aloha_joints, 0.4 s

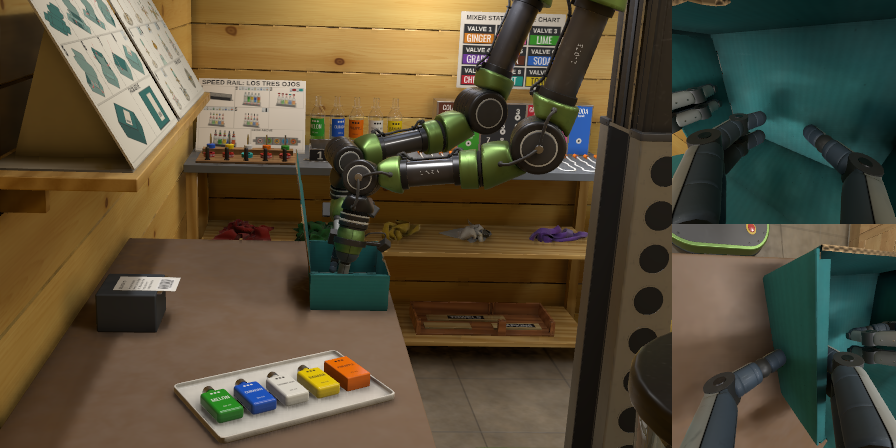R joints -15 14 66 -10 -83 -73, 519 -56 830, 0 50 -87, 1 87 50, 3, tips 0 -6 140, 12 13 146, -12 14 146. L joints -13 8 73 -13 -74 -74, 534 80 834, 15 -49 -86, 9 87 -48, 41, tips 0 30 146, 12 -28 147, -12 -28 147. Torso joints 771. Base. Camera 629 1788 1422, -5 -96 -27, -100 4 3
[-0.221, 0.148, 1.273, -0.232, -1.300, -1.289, 0.32, 0.000, 0.030, 0.146, 0.012, -0.028, 0.147, -0.012, -0.028, 0.147, -0.258, 0.239, 1.150, -0.172, -1.446, -1.276, 0.02, 0.000, -0.006, 0.140, 0.012, 0.013, 0.146, -0.012, 0.014, 0.146, 0.771, 0.000, 0.000, 0.000]

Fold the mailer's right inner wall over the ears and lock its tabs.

[-0.127, 0.238, 1.129, -0.229, -1.230, -1.357, 0.52, 0.000, 0.055, 0.146, 0.012, -0.028, 0.147, -0.012, -0.028, 0.147, -0.304, 0.395, 0.919, -0.170, -1.378, -1.225, 0.00, 0.000, 0.013, 0.128, 0.012, -0.012, 0.134, -0.012, -0.011, 0.134, 0.770, 0.000, 0.000, 0.000]
